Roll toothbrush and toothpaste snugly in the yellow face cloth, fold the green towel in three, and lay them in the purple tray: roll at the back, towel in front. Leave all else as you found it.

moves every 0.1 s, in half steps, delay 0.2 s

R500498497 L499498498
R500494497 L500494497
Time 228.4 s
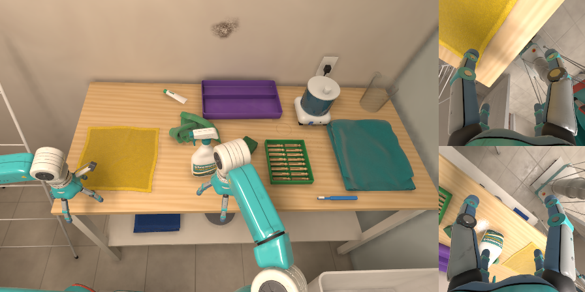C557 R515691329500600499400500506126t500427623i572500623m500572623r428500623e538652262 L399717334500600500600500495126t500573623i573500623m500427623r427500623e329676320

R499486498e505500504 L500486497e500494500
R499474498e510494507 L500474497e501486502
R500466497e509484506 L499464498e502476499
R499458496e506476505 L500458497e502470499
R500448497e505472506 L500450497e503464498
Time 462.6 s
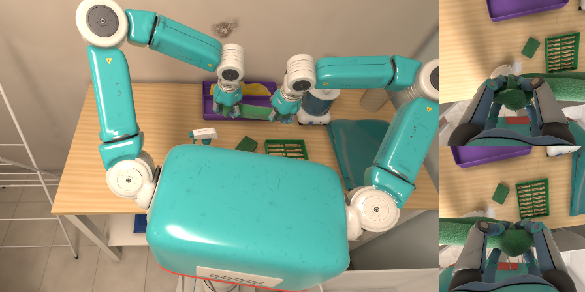C557 R556666386502598520562515423016t500485620i516500622m500514622r484500621e625605361 L514666391503598520579485560015t500513623i511500624m500485623r476500620e444589372

hold
hold
hold
hold
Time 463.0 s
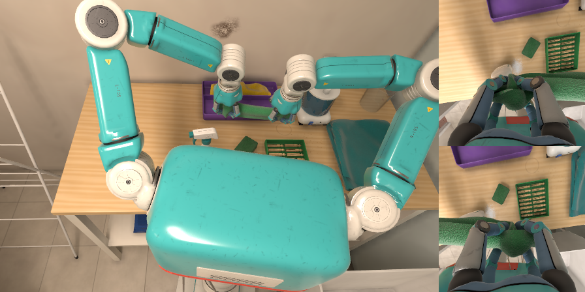C557 R556666386502598521562515423016t500485620i516500622m500514622r484500621e625605362 L514665391503598521579485559015t500513623i511500624m500485623r476500620e445589373

hold
hold
R500498500 L500498500500500500500 B500500500
hold
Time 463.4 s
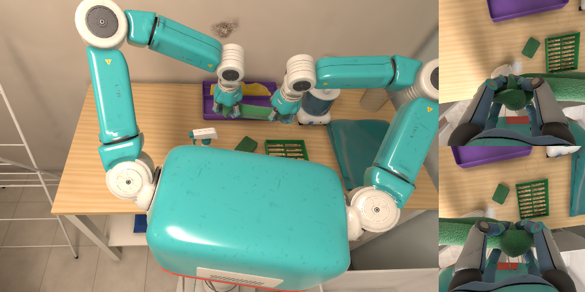C557 R556666385502598521562515423016t500485620i516500622m500514622r484500621e625605362 L514665391503598521579485559015t500513623i511500624m500485623r476500620e445589373

hold
R501506512 L499504508
R502514529503498500500 L499512526503496500500
R504526555507496502500 L501524550506494501500
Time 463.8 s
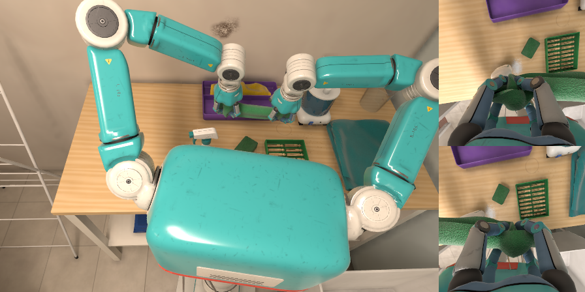C557 R556665386502598521562515423016t500485620i516500622m500514622r484500621e625604362 L514665391503598521579485559015t500513623i511500624m500485623r476500620e445589373

R506534574507494502500 L503532566507494500500
R507534575507494502500 L504532568507494500500
R506530564507496502500 L502528559
R505528559507496502500 L500526553506496501500
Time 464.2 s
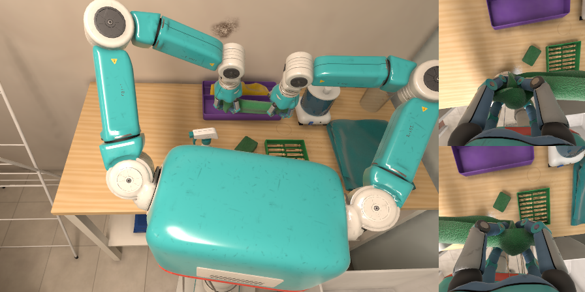C557 R556669394501597523563518424016t500485620i516500622m500514622r485500621e625609365 L515669399503597523578483560015t500513623i511500624m500485623r477500620e447592377

R505528556507496502500 L501526550507494500500
R504532555507496502500 L501530550507494500500e518518517
R504534555506496501500 L501532550e518518517
R505534552506496501500 L500532546504496499500e516522518
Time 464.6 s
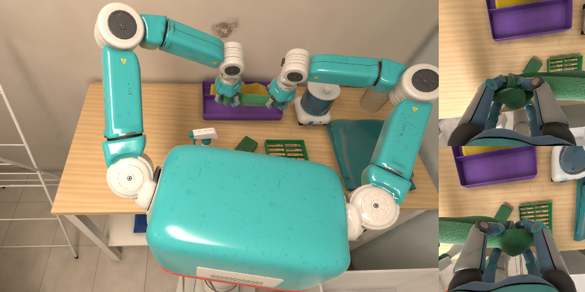C557 R558676410498596528565522427016t500485621i516500622m500514622r485500621e625615369 L516676413502596527576481562015t500513623i511500624m500485623r477500620e450597381

R505534549507496502500 L501532544506494501500
R505538546507496502500 L502536542506494501500
R505542546506496501500 L500538540506496501500
R504542545506496501500e490526513 L499542538506496501500
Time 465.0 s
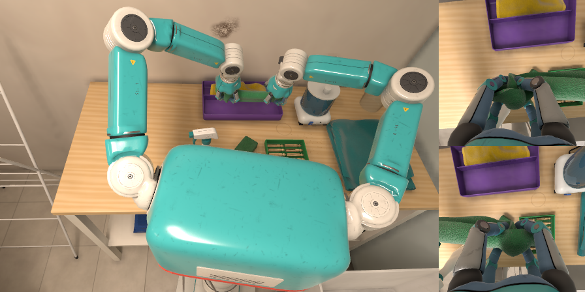C557 R558683421496595531566525430016t500485621i516500622m500514622r485500621e624621372 L516683423501595530574479564015t500513623i511500625m500485623r477500620e454602385

R503542543506496501500 L499540538504496499500
R504542542506496501500 L501542537504496499500
R506546541506496501500 L500544536506496501500
R505546539507496502500 L501544534506496501500
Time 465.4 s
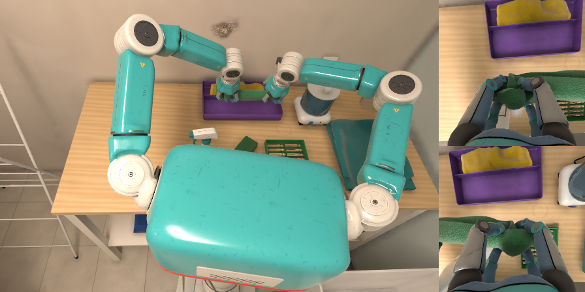C557 R559692431495594534568528432016t500485621i516500622m500514622r485500621e621627375 L517692432501594533573476565015t500513623i511500625m500485623r477500620e457608389

R505546539505496504500 L500542536504496499500
R503544540504496502500 L500544536504496499500
R504546542506496501500 L500544536506496501500
R503544540506496501500 L500542536506496501500
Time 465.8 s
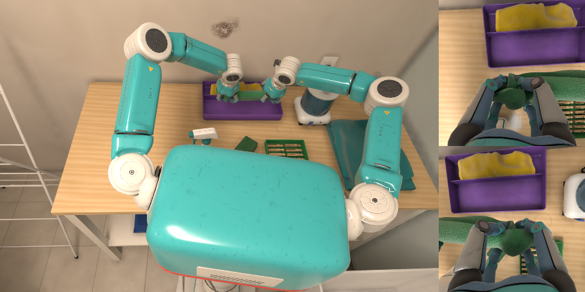C557 R560700439493593536569531434016t500485621i516500623m500514622r485500621e619635377 L518700439500593536571475565015t500513623i511500625m500485623r477500620e461616393

R506546541506496501500 L502544536506496501500
R505554549507496502500 L501552544506496501500
R506560554507496502500 L501558547506496501500
R504548542506496501500i469500479 L501548537504496499500
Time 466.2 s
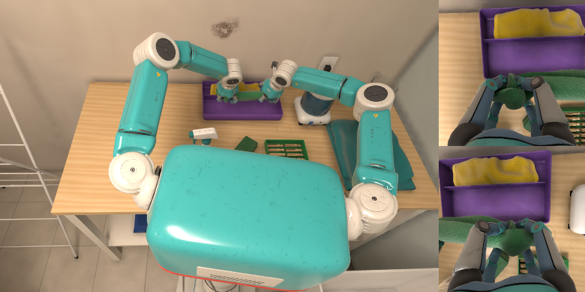C557 R561711449490592538570534437016t500485621i516500623m500514622r485500621e615643380 L519711448499592539570473566015t500513623i511500625m500485623r477500620e465625396

R503530528506498501500 L498530524504496499500
R501512512 L497512510
R501504502 L497502502
hold
